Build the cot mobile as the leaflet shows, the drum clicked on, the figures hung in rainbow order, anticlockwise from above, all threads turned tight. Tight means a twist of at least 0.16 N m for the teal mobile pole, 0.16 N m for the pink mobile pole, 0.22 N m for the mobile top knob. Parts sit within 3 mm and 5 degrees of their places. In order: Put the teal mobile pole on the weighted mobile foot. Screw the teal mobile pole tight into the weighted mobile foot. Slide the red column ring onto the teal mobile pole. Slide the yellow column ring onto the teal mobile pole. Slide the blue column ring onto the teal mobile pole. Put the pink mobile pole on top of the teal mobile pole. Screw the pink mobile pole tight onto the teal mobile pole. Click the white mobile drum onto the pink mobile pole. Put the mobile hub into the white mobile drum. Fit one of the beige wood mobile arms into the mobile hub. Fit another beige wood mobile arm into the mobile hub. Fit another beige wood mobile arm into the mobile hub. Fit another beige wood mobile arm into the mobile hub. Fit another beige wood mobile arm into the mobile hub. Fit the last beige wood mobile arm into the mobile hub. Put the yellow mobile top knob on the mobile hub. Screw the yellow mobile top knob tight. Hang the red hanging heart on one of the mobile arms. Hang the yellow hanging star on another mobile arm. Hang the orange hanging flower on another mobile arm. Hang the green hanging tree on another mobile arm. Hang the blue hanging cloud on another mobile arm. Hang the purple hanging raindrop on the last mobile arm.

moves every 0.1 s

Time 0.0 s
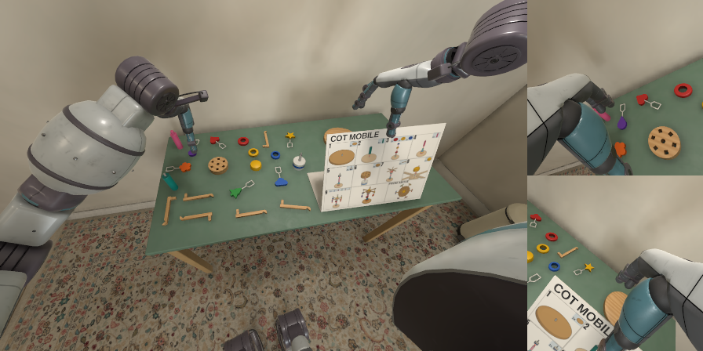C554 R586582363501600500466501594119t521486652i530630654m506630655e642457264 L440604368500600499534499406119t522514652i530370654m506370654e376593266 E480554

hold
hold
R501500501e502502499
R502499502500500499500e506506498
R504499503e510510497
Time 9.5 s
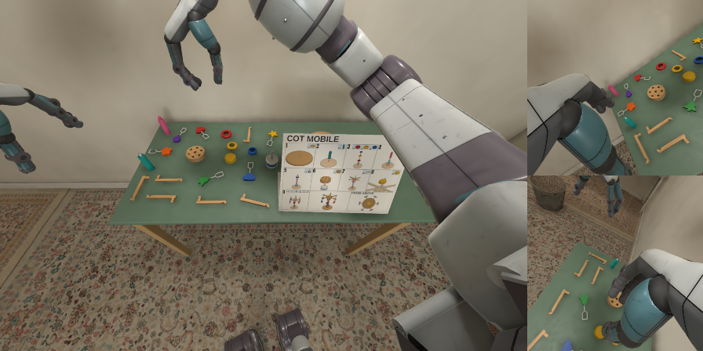C554 R463558369520598492402521507042t521527653i534589654m509590654e571556353 L381572326500600500494500400119t522514652i530370654m506370654e342564203 E480554

R445521508502499498500
R447524508502499499500
R448527509502499500500
R449530509502499500500
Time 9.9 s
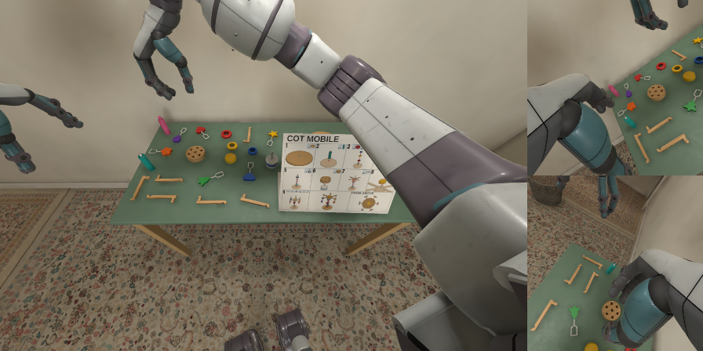C554 R441567372524597494403524506043t521526653i533590654m509590654e551557353 L381572326500600500495500400119t522514652i530370654m506370654e342564203 E480554

R450531509
R452533508501499501500e463506494
R453535508502498502500e466506493
R454537508502498503500
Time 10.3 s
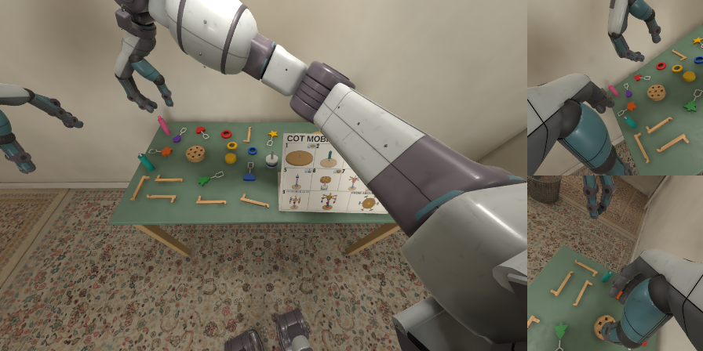C554 R421579375524597496403524505043t521526653i533590654m509590654e535558351 L381572326500600500495500400119t522514652i530370654m506370654e342564203 E480554

R455539507502499504500
R457540507501499505500
R458541507501499506500
R460543507501499506500
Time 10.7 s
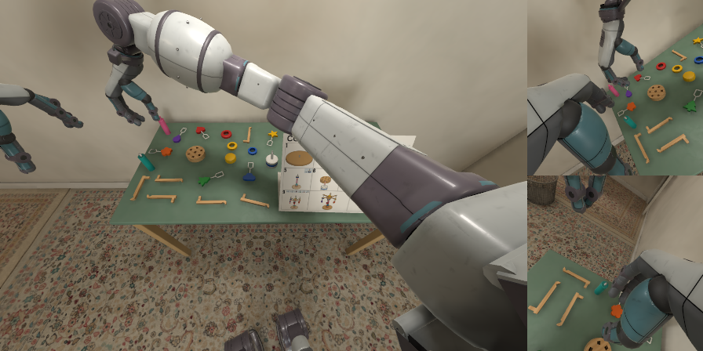C554 R403595378519598497402519503043t521526653i533590654m509590654e520564346 L381572326500600500495500400119t522514652i530370654m506370654e342564203 E480554

R461545507502499507500
R462546507502499508500
R463547506501498508500e478511486
R465546506501498508500e481500490
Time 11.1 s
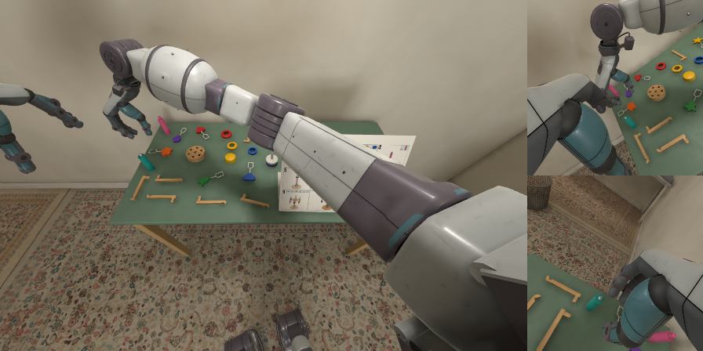C554 R386612380511599498401511501043t521526653i533590654m509590654e508569340 L381572326500600500495500400119t522514652i530370654m506370654e342564203 E480554

R468544506501499509500e484495493
R475537505501500508500e487497494
R484526505501500506500e491497496
R492514504501500504500e496499498
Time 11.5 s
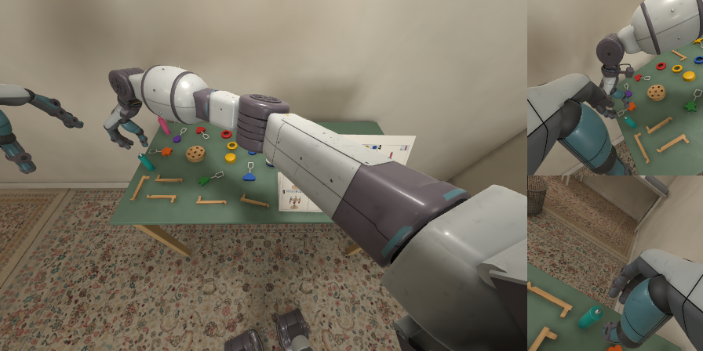C554 R375626381502600500400502500043t521526653i533590654m509590654e501567336 L381572326500600500495500400119t522514652i530370654m506370654e342564203 E480554

R498507503e501501500
hold
hold
hold
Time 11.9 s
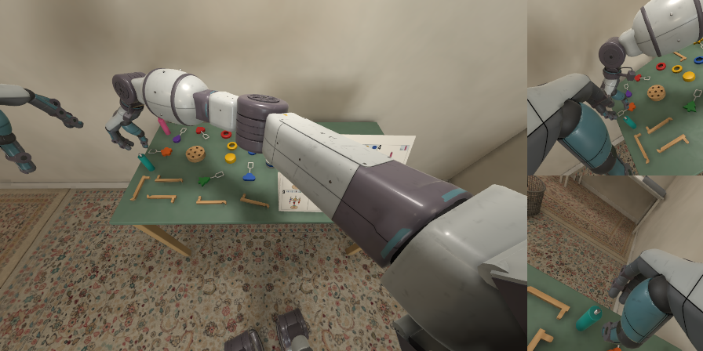C554 R374628382500600500400500500043t521526653i533590654m509590654e501567336 L381572326500600500495500400119t522514652i530370654m506370654e341564203 E480554

R500507496e504500501
R500515491e505499503
R501524490e505499503
R501529492e503504500
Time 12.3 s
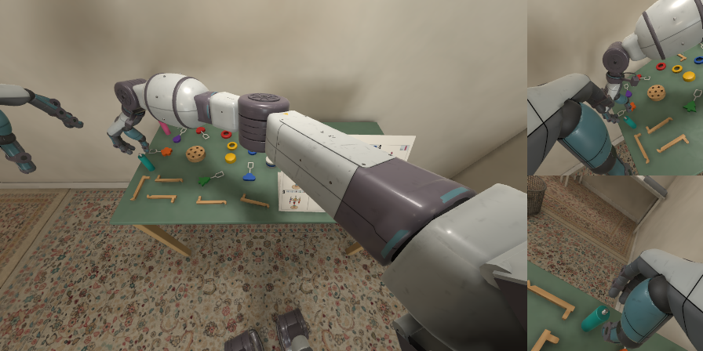C554 R374633379500600500400500500043t521526653i533590654m509590654e502567337 L381572326500600500495500400119t522514652i530370654m506370654e342564203 E480554

R500527495e499508497
R500523498e497510495
R500514500
R500509500
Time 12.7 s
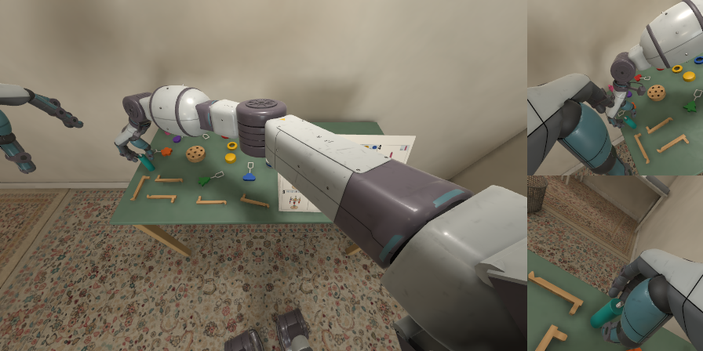C554 R374643378500600500400500500043t521526653i533590654m509590654e501570336 L381572326500600500495500400119t522514652i530370654m506370654e342564203 E480554

R500503500
hold
hold
hold
R500501500t500505500i500498500m500497500
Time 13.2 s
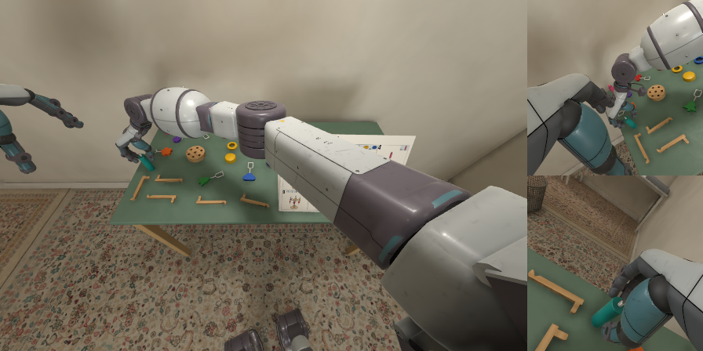C554 R374644378500600500400500500043t521526653i533590654m509590654e501570336 L381572326500600500495500400119t522514652i530370654m506370654e342564203 E480554

Rt500508500i500494500m500493500
Rt500511500i500491500m500490500
Rt500511500i500490500m500489500
Rt500509500i500489500m500494500
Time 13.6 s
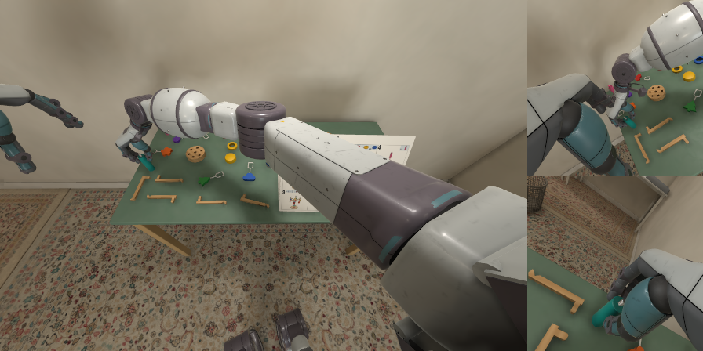C554 R374644378500600500400500500022t521537654i534581655m509578654e501570336 L381572326500600500495500400119t522514652i530370654m506370654e342564203 E480554

Rt500499500i500501500m500495500
Rt501503499i500500499m500499500
Rt502510497i499497499m500497499
Rt502516495i499493498m500496497
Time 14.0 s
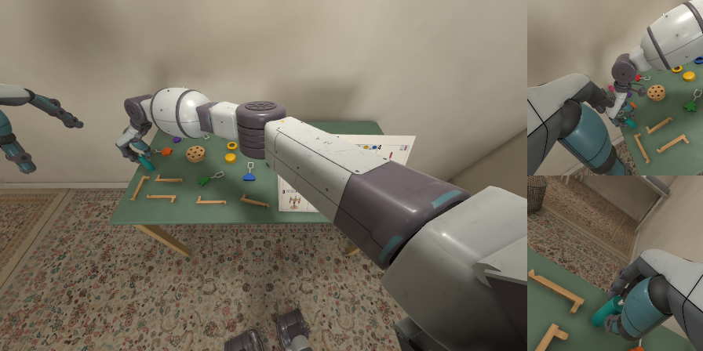C554 R374644378500600500400500500019t522539653i534581655m509576654e501570336 L381572326500600500495500400119t522514652i530370654m506370654e342564203 E480554

Rt501511497i499494499m500496498
Ri499492498m500496498
hold
R500496500
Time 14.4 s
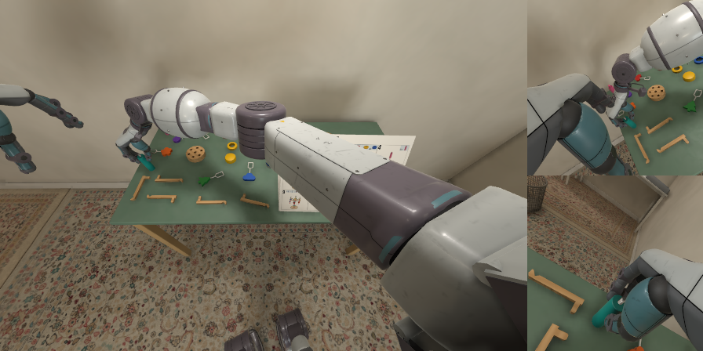C554 R374644378500600500400500500018t521540653i534581655m509576654e501570336 L381572326500600500495500400119t522514652i530370654m506370654e342564203 E480554

R500490500
R504478500500501500500
R510469501500502500500
R525465502500503500500t501511497e538482523
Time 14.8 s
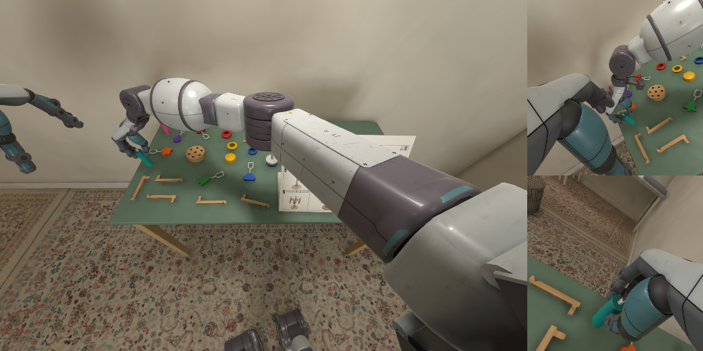C554 R377635378500600500400500502018t521540653i534581655m509576654e506567339 L381572326500600500495500400119t522514652i530370654m506370654e342564203 E480554

R539469501499505500500t501512497i498491498m500495498e553482527
R551474502499507500500t502514496m499494498e563483528
R555477502499508500500t502515496i498490497e565485523
R557479502499508500500e565485519
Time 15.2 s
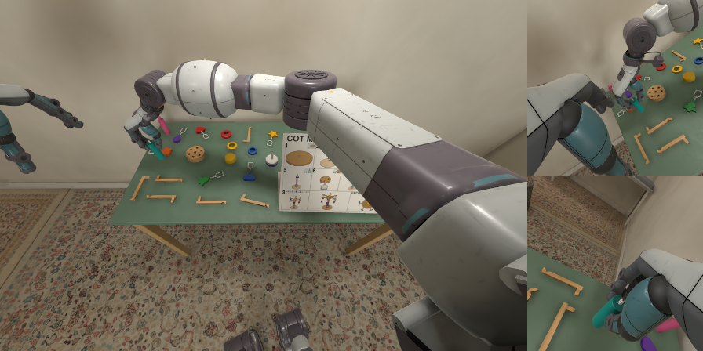C554 R397624378500600501401500512018t521540653i534580655m508575654e529560349 L381572326500600500495500400119t522514652i530370654m506370654e341564203 E480554

R556478502499508500500e562485514
R557479502499508500500e559485511
R557479502499508500500e559485507
R557480502499508499500e558486503
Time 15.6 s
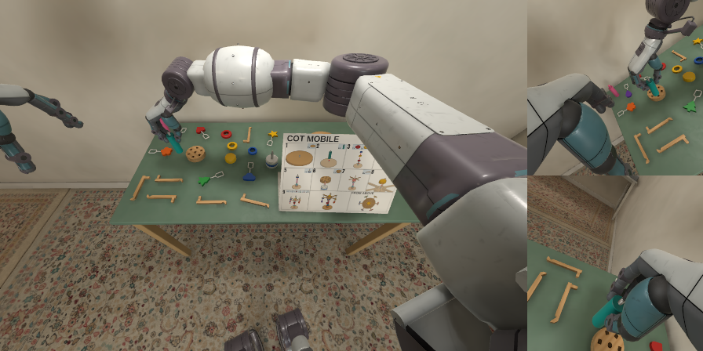C554 R419616379499600501403499523018t521540653i534580655m508575654e554554354 L381572326500600500495500400119t522514652i530370654m506370654e342564203 E480554

R557479502499508499500e556486500
R557479502499508499500e556487497
R557480502499508499500e555487495
R557479502499509499500e554487492
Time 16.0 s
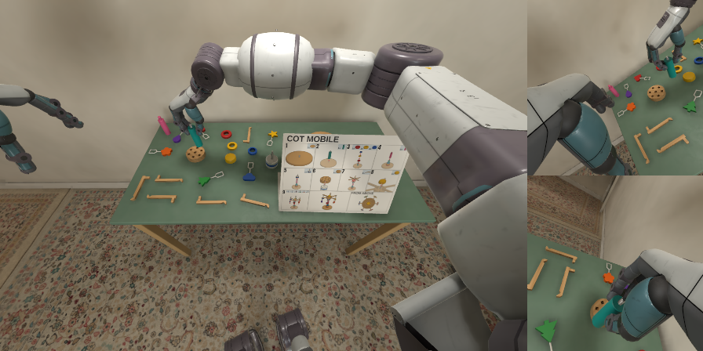C554 R442607380500600501406499534018t521540653i534580655m508575654e577548353 L381572326500600500495500400119t522514652i530370654m506370654e342564203 E480554

R557479502499509499500e552487490
R557478503499508500500e552486487
R557480502499508500500
R557479502499508499500
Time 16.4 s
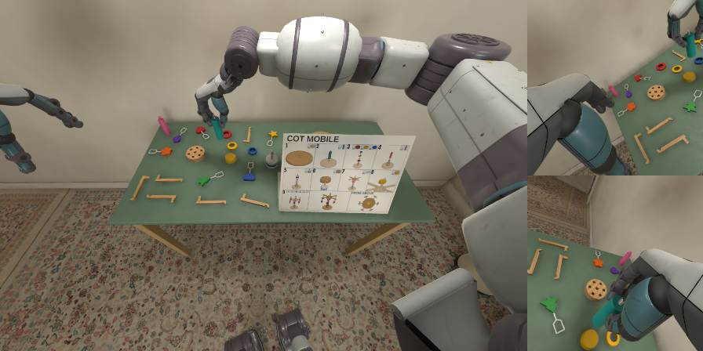C554 R465599380499600500411499545018t521540653i534580655m508575654e599544348 L381572326500600500495500400119t522514652i530370654m506370654e342564203 E480554

R557479502499508499500
R557478503500508499500e549488477
R557479503500508499500e548487475
R557479502499508499500e546488473
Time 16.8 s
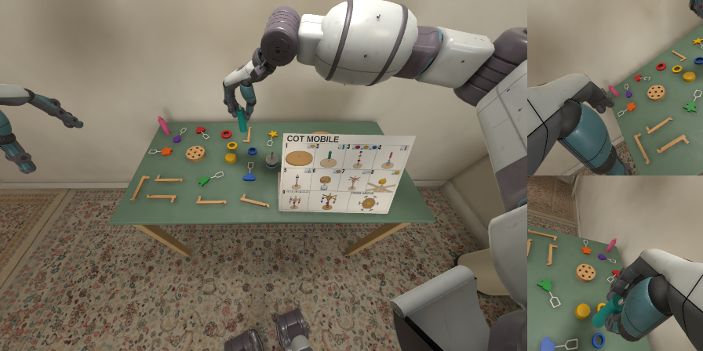C554 R488590381500600501416499555018t521540653i534580655m508575654e619539339 L381572326500600500495500400119t522514652i530370654m506370654e342564203 E480554

R557480502499509500500e544491471
R556478503500509500500e543492469
R557479502499508499500e540493468
R557478502499508499500e537491467
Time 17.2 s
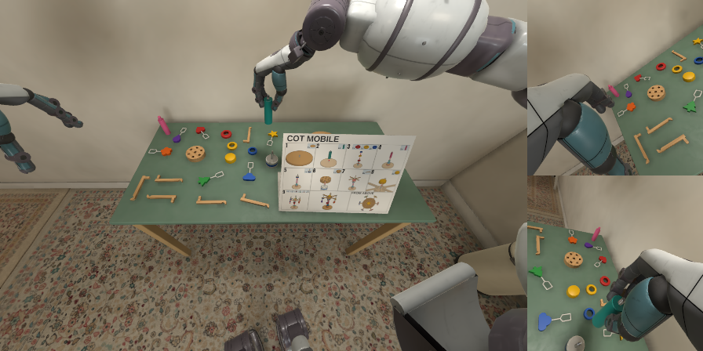C554 R511582382499600500423499564018t521540653i534580655m508575654e636536326 L381572326500600500495500400119t522514652i530370654m506370654e341564203 E480554

R556479502499508499500
R554481502500508499500
R549480502500507500500
R538486502500505500500
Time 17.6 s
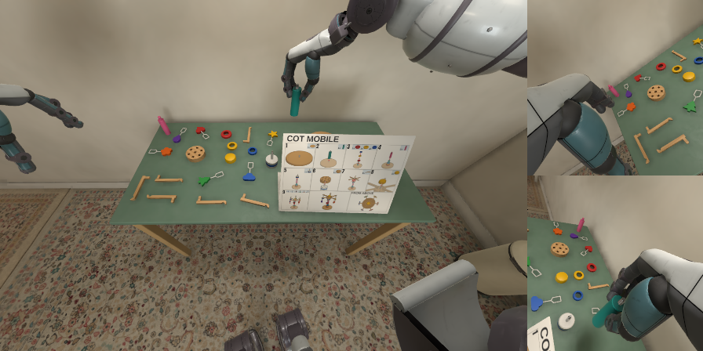C554 R530575382500600500430499571018t521540653i534580655m508575654e650534312 L381572326500600500495500400119t522514652i530370654m506370654e341564203 E480554

R524491501499503499500
R510496501499502499500
hold
hold
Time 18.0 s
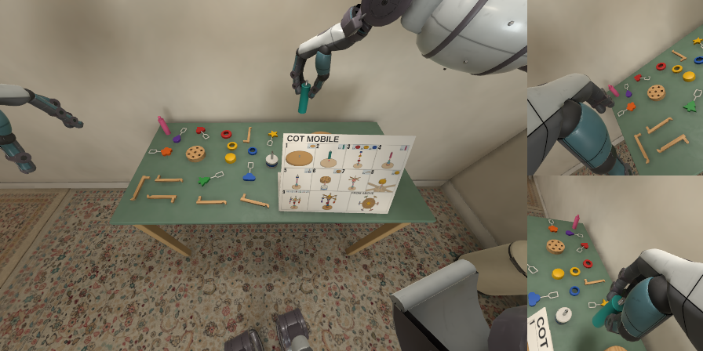C554 R536572382500600500432500574018t521540653i534580655m508575654e653534308 L381572326500600500495500400119t522514652i530370654m506370654e342564203 E480554

hold
hold
R501501500 L500501500
Re501496498 Le500496497
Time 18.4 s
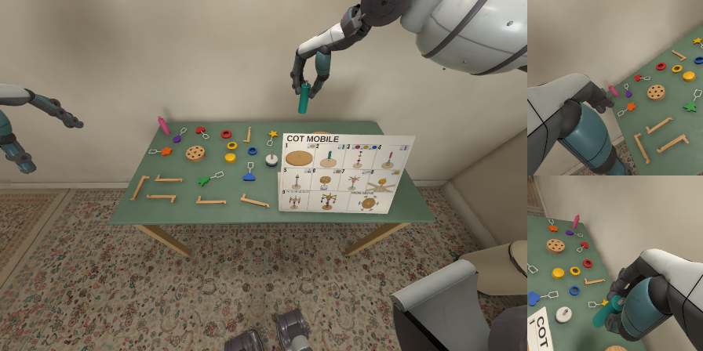C554 R536573382500600500432500574018t521540653i534580655m508575654e653534309 L381573326500600500495500400119t522514652i530370654m506370654e341564203 E480554

R500502500e501492498 L500502500e500493495
Re501489498 Le501490494
Re501489498 Le502489493
Re501486497 L500501500e502486492
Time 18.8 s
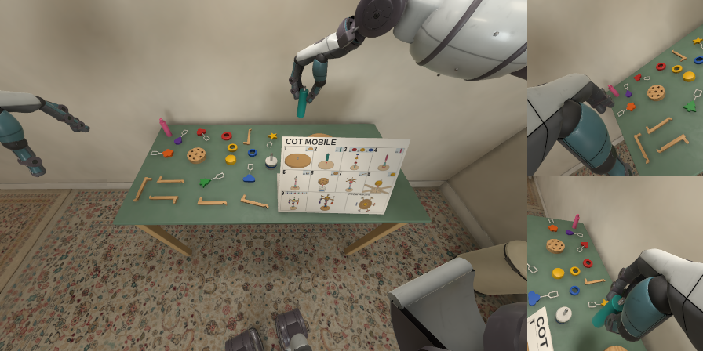C554 R536578384500600500432500574018t521540653i534580655m508575654e653536309 L380578328500600500495500400119t522514652i530370654m506370654e341566203 E480554

R500502500e500483497 Le502484492
Re500482497 Le503483492
Re500479497 Le503481491
Re500480497 L500501500e504481491
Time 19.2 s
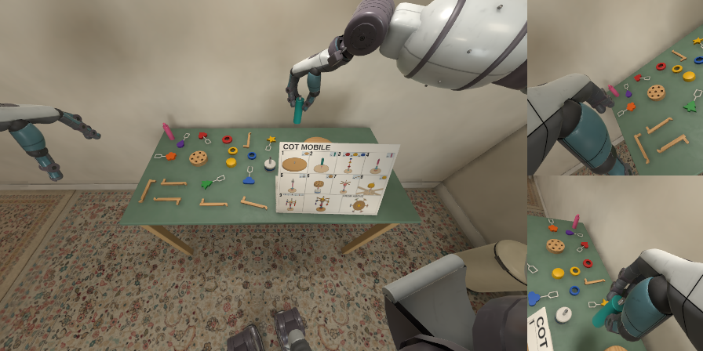C554 R534588387500600499432500574018t521540653i534580655m508575654e651538312 L379588331500600500495500400119t522514652i530370654m506370654e341569203 E480554

Re499479497 Le504481492
Re499479497 Le505481492
Re498478497 L500501500e505481492
R500500500e498480497 L500500500e505483493
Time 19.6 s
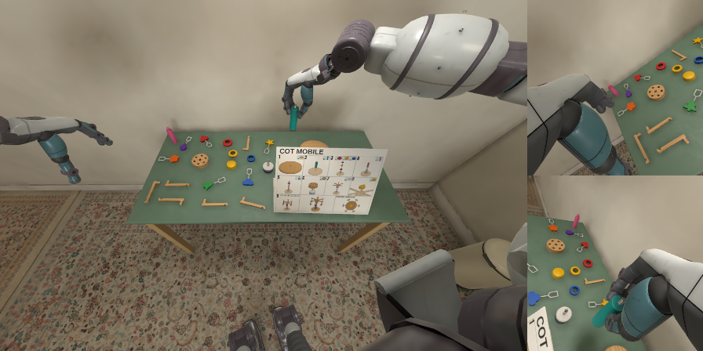C554 R532599393500600499432501573018t521540653i534580655m508575654e649541316 L377599337500600500495500400119t522514652i530370654m506370654e341572206 E480554

R500499500e498483498 L500499500e504486495
Re498487498 Le503489496
R499498500 L500498500
R500497500501500500500e499493498 Le502494498
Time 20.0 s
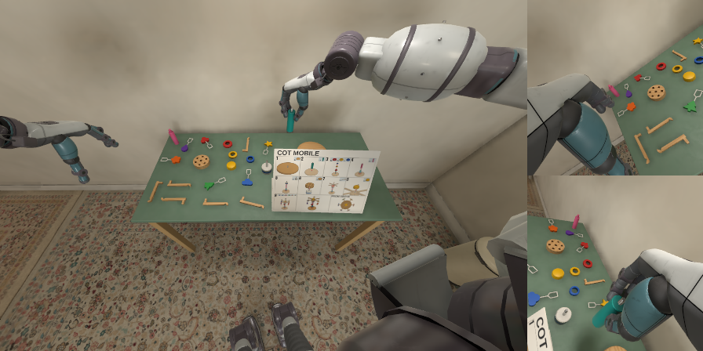C554 R531604397500600500432500573018t521540653i534580655m508575654e647541319 L376604341500600500495500400119t522514652i530370654m506370654e341573208 E480554

R500500500i498489497m501496499
R500496501
hold
hold
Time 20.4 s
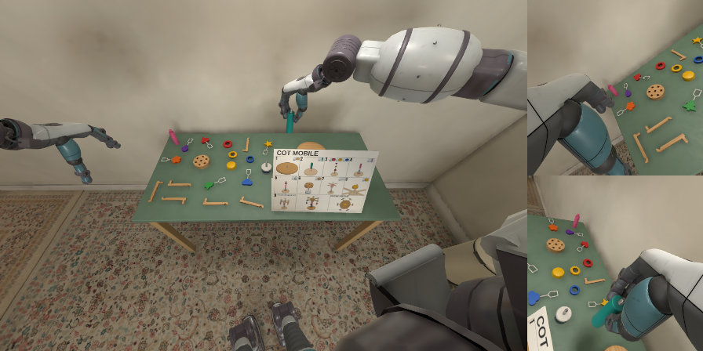C554 R531606398500600500432500573018t521540653i533580655m509576654e646541320 L375606341500600500495500400119t522514652i530370654m506370654e341574208 E480554

Rt502509497i499492497m500498499
L500499500
R503503502500499500500
R506507506500496500500i499492498
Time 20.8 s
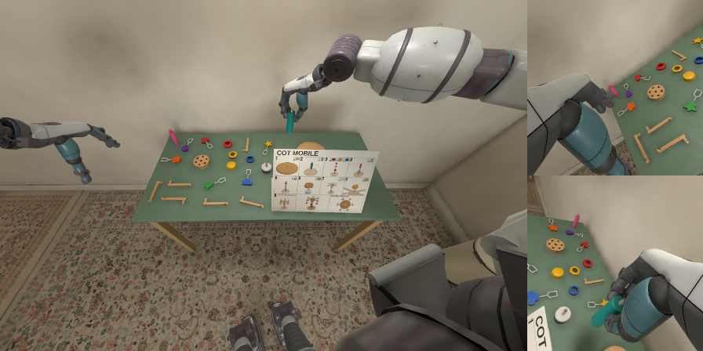C554 R531606398500600500431500573019t521539653i534580654m509575654e646541320 L375606342500600500495500400119t522514652i530370654m506370654e341574208 E480554

R513517514500493500500
R521526521500489501500
R527533527499486501500t501512497i498491498m500497499
R529536529499485501500t502514497m500496499
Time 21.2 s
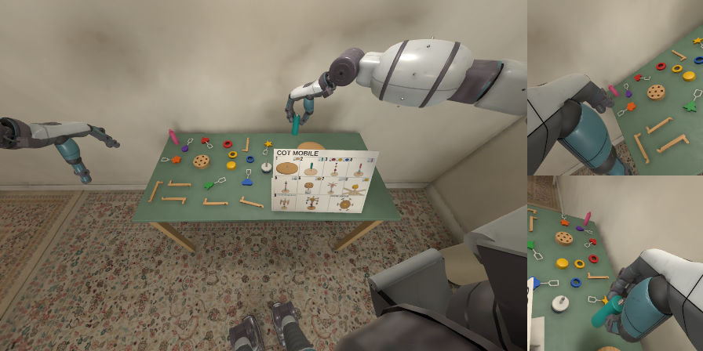C554 R540617407500600499420500561018t521539653i534580654m509576654e646544320 L375606342500600500495500400119t522514652i530370654m506370654e341574208 E480554

R529536530500484501500t502515496i498490497
R530538529500484501500e490512510
R529537530500484500500e487513513
R529537530501484500500e483517516
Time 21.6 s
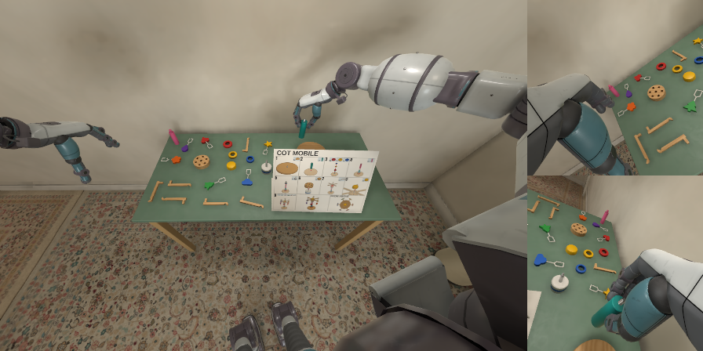C554 R552632419499600498409500542018t521539653i533580654m509576654e642549323 L375605341500600500495500400119t522514652i530370654m506370654e341573208 E480554

R529538529501484500500e480521517
R529537529501484500500e476522519
R529539528500484499500e471524522
R529540528501485499500e467526524
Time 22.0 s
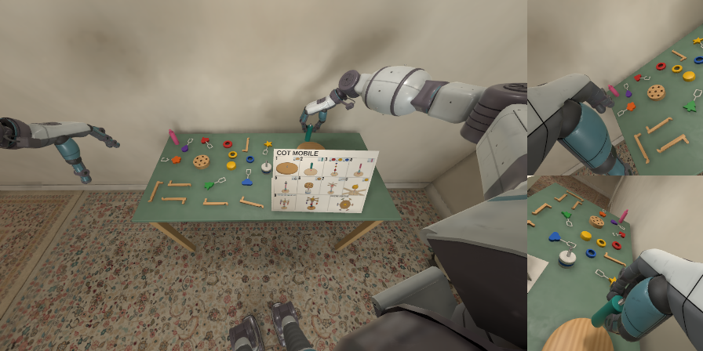C554 R564648430499600498402499520018t521539653i533580654m509576654e633558331 L375605341500600500495500400119t522514652i530370654m506370654e341573208 E480554

R528537528502485499500
R526534527502486499500
R521529520501489499500
R514521513501493499500
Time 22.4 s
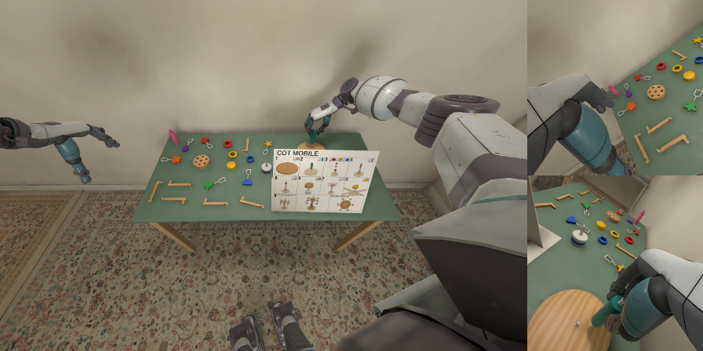C554 R574661439498600499400498503018t521539653i533580654m509576654e617569340 L375605341500600500495500400119t522514652i530370654m506370654e341573208 E480554

R508509507502496498500
R503503502501498498500
Rt502513497
R500499500t502509498i499492498m500498499
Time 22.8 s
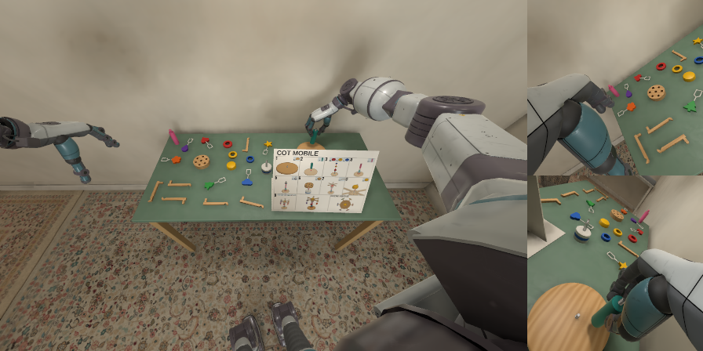C554 R575663441500600500400500500018t521539653i533580654m509575654e613571342 L375605341500600500495500400119t522514652i530370654m506370654e341573208 E480554

hold
R501501498
R501502489500500501500
R502504480499500502500
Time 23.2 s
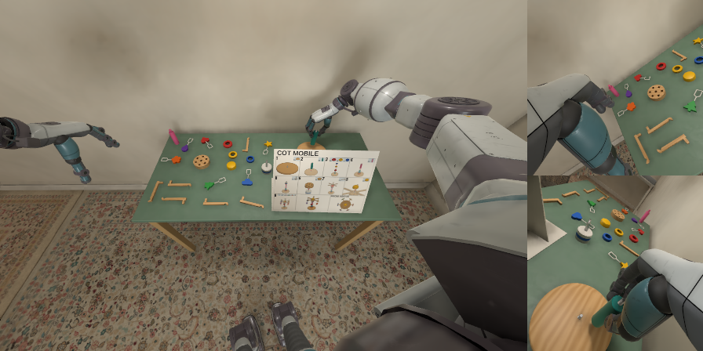C554 R575664437499600500400499500019t521539653i534580654m509576654e615571340 L375605341500600500495500400119t522514652i530370654m506370654e341573208 E480554

R503507477e523498486
R503510481500500502500e517499489
R501511488t502511497m500497499
R499509496
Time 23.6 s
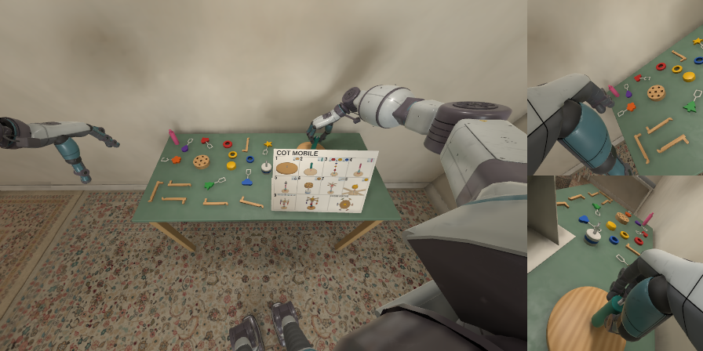C554 R576668431497600500400497500018t521539653i534580654m509576654e622571336 L375605342500600500495500400119t522514652i530370654m506370654e341574209 E480554

R499506500499500501500
R500504501
R500503500
hold
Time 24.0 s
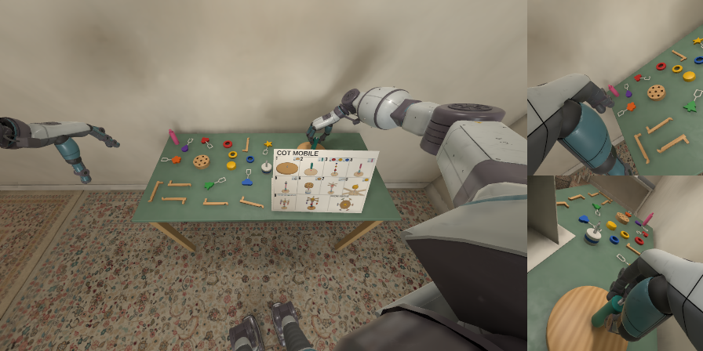C554 R576669431497600499400497500018t521539653i534580654m509576654e621572336 L375605342500600500495500400119t522514652i530370654m506370654e341574208 E480554

hold
hold
R500501500
R500503500t502509498m500498499
R500504500
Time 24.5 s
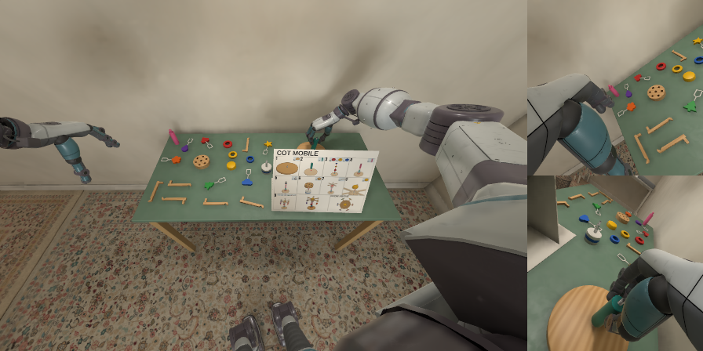C554 R576670431497600499400497500019t522539653i534580655m509576654e621573337 L375605342500600500495500400119t522514652i530370654m506370654e341574208 E480554

R500504500500503500500t502508498i499493498
R501502500500519499500
R502502499500538499500t502509498i498492498e542485474
R502501499501542500500t502511497
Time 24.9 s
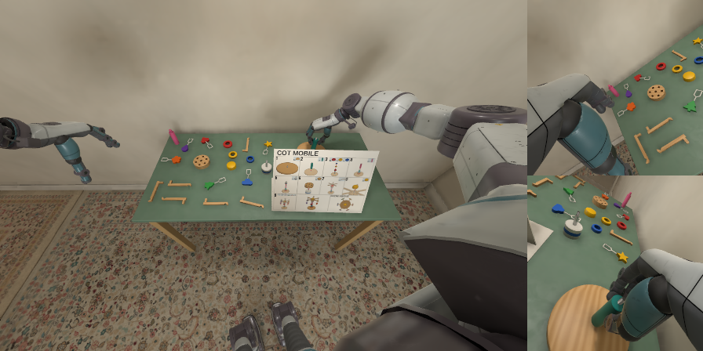C554 R576671431498600499406499533018t522539653i534580655m509576654e628570332 L375606342500600500495500400119t522514652i530370654m506370654e341573208 E480554

R502501499501535501500i498492498
R501501500501528501500i499491497
R500501500501525501500e514482492
R500501500501524500500
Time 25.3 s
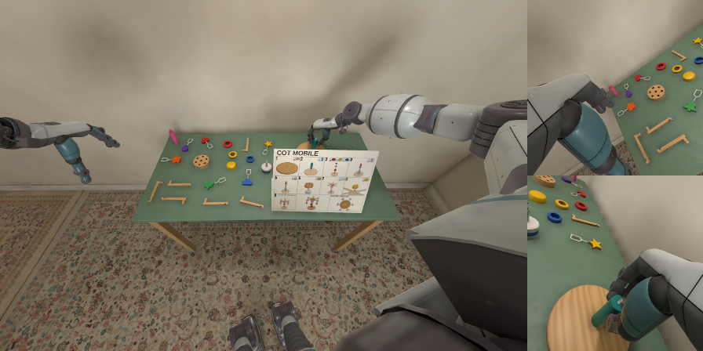C554 R576671431497600501425498567018t522539653i534580654m509575654e638564326 L375605342500600500495500400119t522514652i530370654m506370654e341574208 E480554

R500501500501518500500
R500501501500509500500
hold
hold
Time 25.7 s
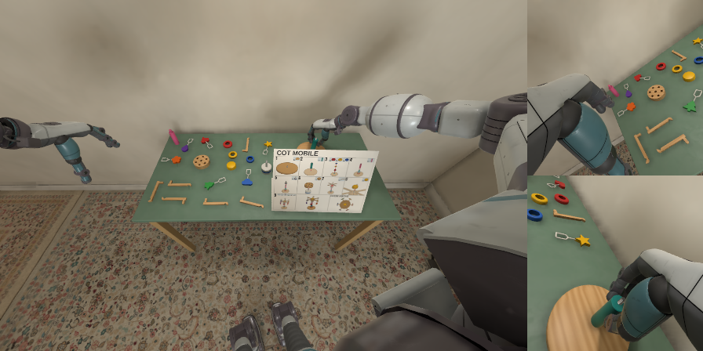C554 R576671431498600501434498575018t522539653i534580654m509575654e639559326 L375605342500600500495500400119t522514652i530370654m506370654e341574209 E480554

hold
R500501499501503500500
R500501498501506500500
R500501499500510500500
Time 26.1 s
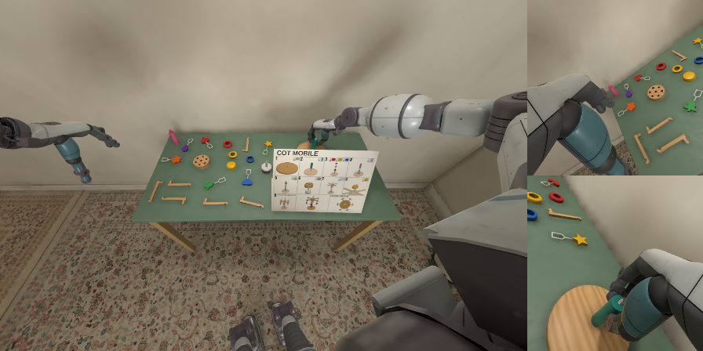C554 R576671430498600502438497579018t521539653i534580654m509576654e639558325 L375605342500600500495500400119t522514652i530370654m506370654e341574208 E480554

R500501499500513500500
R499501499500515500500
R499501498500515500500
R499501499499515500500e504505496
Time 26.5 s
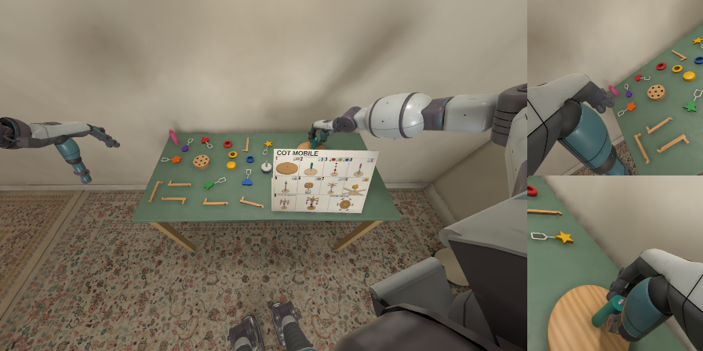C554 R576671430498600502455497589018t521539653i534580654m509576654e639553326 L375606342500600500495500400119t522514652i530370654m506370654e341574208 E480554

R499501499500515500500
R499501499500515500500e505516492
R499501499500516500500
R499502499500522500500
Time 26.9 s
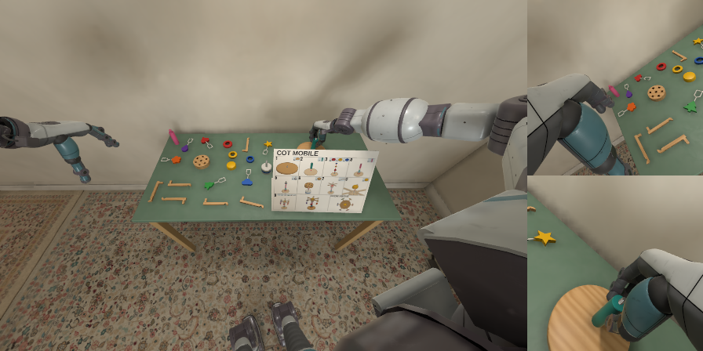C554 R575671430498600502476497597018t521539653i534580654m509576654e641558324 L375605342500600500495500400119t522514652i530370654m506370654e341573208 E480554

R498501499500530500500t504509498
R497501499500535500500
R497502500500540500500e485513512
R496502500500549499500
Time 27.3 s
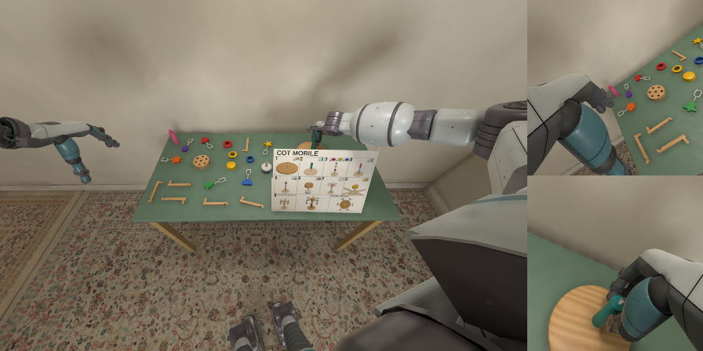C554 R575671429499600503527497596018t521539653i534580654m509576654e638563325 L375605341500600500495500400119t522514652i530370654m506370654e341573209 E480554

R495502500499558499500t502505499i499496499m500498500
R495502501499562499500t500501500i500499500m500501500e452522532
R495502501499541499500t500500499i500501500
R498501500499498498500t501500500i500502500m500501500
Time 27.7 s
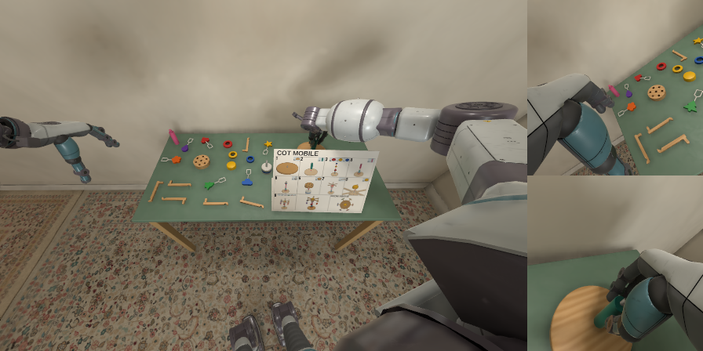C554 R574671430501600503580497560022t520537653i534580654m509579655e625570334 L375606342500600500495500400119t522514652i530370654m506370654e342573208 E480554

R501501499499462498500t501499500m500500499
R503499498500446499500i500502500e538481475
R503499498500446501500t500496499i500505500m500503499
R503499500499452501500t500494500m500507500
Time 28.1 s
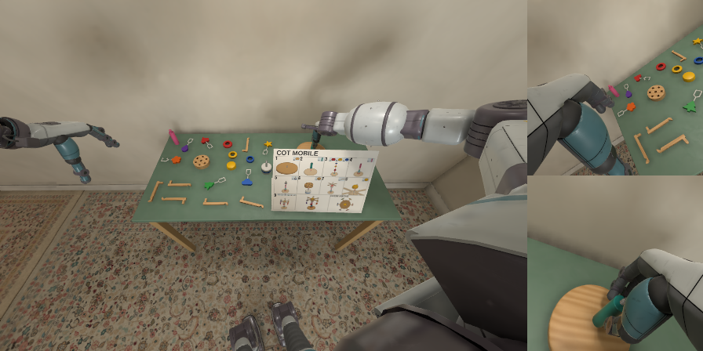C554 R574671429501600503522497597027t521535653i534584654m509581654e635564327 L375605341500600500495500400119t522514652i530370654m506370654e341573209 E480554

R502500501499457501500m500508500
R502500502500465501500i500500501m500504501e510487493
R502500501500474501500
R502499501500480501500m500499500
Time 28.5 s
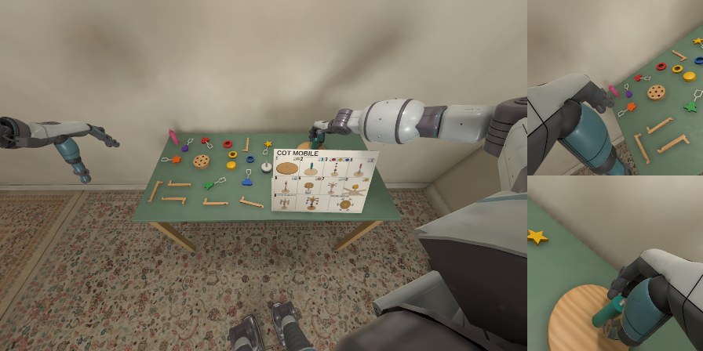C554 R575671430500600502481498598035t521531653i534585655m509586655e641560323 L375605342500600500495500400119t522514652i530370654m506370654e341573208 E480554

R501500500499482501500m500499500e499489504
R501500501500483501500
R500499501500483501500
R501500501499483500500
